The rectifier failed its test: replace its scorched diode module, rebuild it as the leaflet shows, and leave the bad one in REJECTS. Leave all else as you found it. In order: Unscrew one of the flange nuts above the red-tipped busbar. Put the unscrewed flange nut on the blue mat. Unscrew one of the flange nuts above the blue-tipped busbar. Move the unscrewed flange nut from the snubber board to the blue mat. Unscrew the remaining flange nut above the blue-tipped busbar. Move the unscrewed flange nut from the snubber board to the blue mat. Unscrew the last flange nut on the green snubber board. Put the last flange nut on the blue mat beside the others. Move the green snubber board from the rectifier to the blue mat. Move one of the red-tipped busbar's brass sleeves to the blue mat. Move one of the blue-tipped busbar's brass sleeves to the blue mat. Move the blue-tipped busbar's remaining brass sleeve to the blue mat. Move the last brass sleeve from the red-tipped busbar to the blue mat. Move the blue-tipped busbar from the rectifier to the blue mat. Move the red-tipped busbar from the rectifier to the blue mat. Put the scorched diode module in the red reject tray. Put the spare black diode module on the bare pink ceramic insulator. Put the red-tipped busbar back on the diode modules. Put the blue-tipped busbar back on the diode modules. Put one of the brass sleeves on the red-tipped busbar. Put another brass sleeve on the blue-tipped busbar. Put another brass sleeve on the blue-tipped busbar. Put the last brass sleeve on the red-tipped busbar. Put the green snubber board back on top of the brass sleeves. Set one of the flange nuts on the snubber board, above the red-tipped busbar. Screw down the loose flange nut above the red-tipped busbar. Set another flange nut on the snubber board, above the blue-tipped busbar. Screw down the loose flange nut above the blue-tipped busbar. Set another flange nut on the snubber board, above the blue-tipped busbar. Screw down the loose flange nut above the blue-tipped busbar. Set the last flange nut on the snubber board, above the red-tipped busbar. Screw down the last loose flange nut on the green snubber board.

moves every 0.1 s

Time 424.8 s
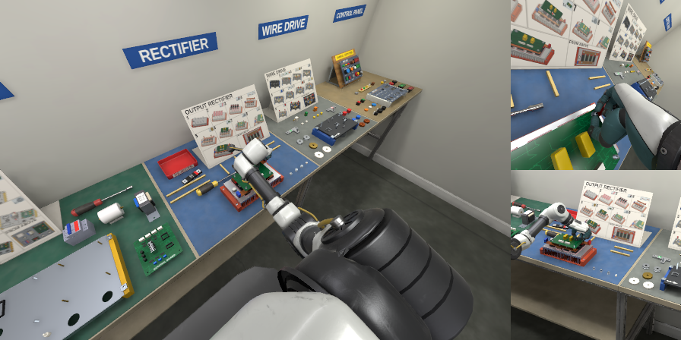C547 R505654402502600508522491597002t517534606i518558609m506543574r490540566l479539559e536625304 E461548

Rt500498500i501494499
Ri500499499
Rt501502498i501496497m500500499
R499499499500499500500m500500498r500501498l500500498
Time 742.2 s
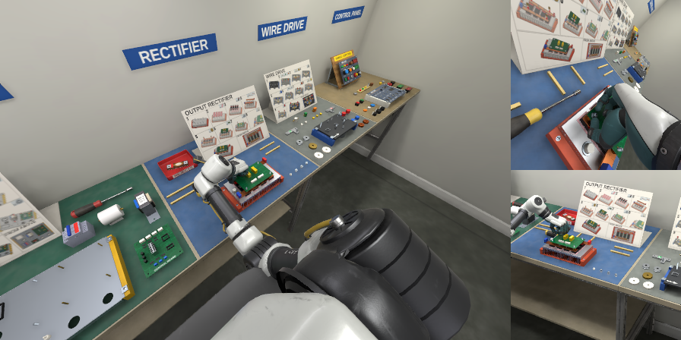C547 R481654381504600508543491590006t516531606i518561607m507543570r490541562l478540556e510627289 E460548

R500497500499466500500m500500502l500500501
R501496500499451500500m500500502r500500502l500500502
R500496500500447500500t501500500
R499497500501448501500i500501501m500500502
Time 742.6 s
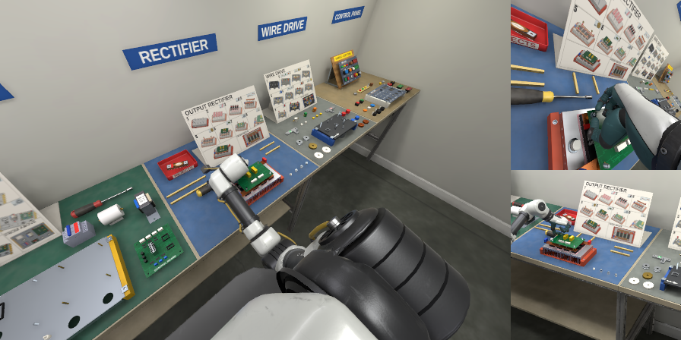C547 R480653382500600507485493599006t517531606i518561607m507543572r490541564l478540558e524630289 E460548

R498497500500449501500r500499501
R498498499500451501500i499501501l501499501
R498498499500452501500r500499501
R498499499499452501500m499500501r500500501
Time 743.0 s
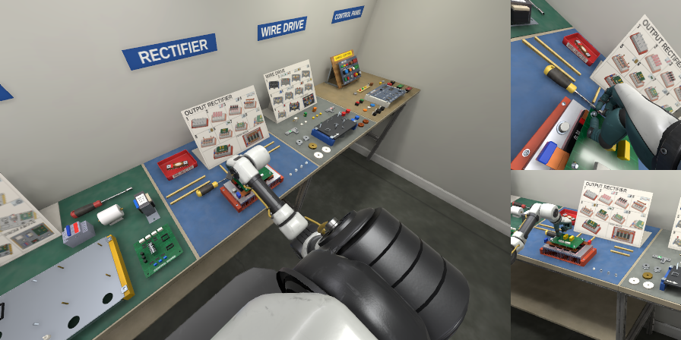C547 R479653382495600506424492565007t517531606i518562608m507543574r490540566l479539559e543626300 E460548

R498499500499451501500
R498499500499450501500
R498499499499456502500
R498498499499475502500
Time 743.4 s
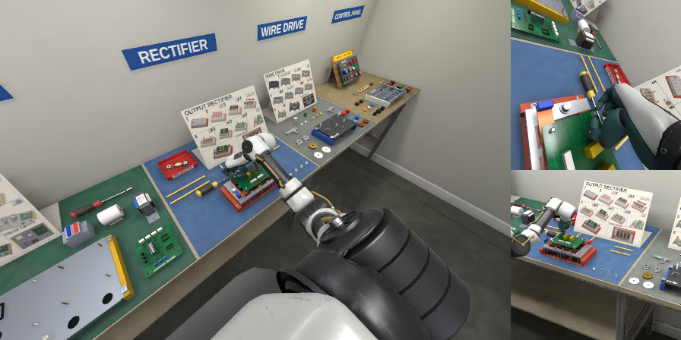C547 R479654381492600500400492503007t518531606i518563608m506543574r490540566l479539560e544617314 E460548

hold
R501498499
hold
Rt499504501i501495500
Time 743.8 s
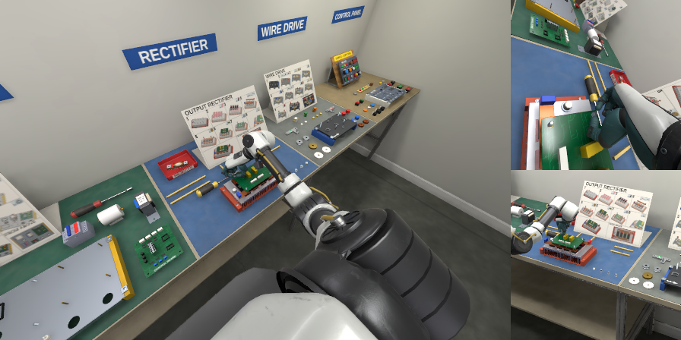C547 R479654381491600499400491496006t518532606i518563608m506543574r490540566l479539560e544616316 E460548

hold
R500499499500499500500t499503500i500494499
Rt500497500i501494500
Rt500499499i500498499
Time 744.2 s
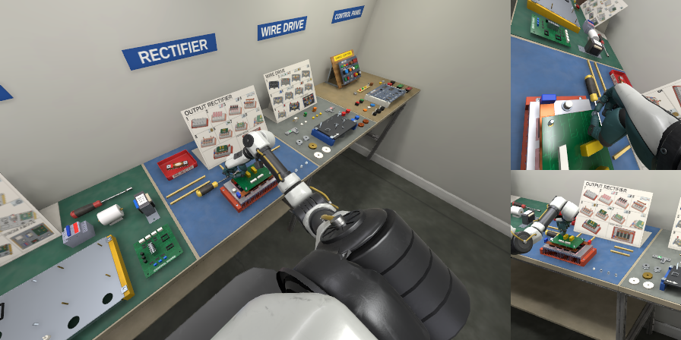C547 R479654381491600499401491495001t518535607i518558609m506543574r490540566l479539560e544616316 E460548

Rt500504497i501494496m500500498r500500498l500501498
R501499499500508500500t500503498i500497497m500500497r500500497
R502499499500529499500t500503499i501495498r500500497l500500498
R502498498500545499500m500500497r500501498l500500498
